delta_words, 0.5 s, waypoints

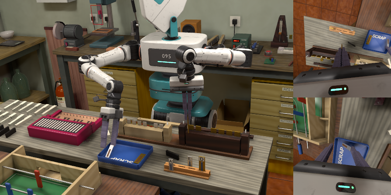R -236 846 1394, -18 90 -39, 38 43 82, 76. L 114 685 1307, 0 100 -2, -100 0 8, 3. Base. Camera 906, -3 41 91, 100 8 0

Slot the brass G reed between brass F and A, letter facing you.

R right 3 up 15 away 6 tipaway 0 close 40 L right 58 up 5 away 65 tipaway 1 cw 58 close 3 B500500500
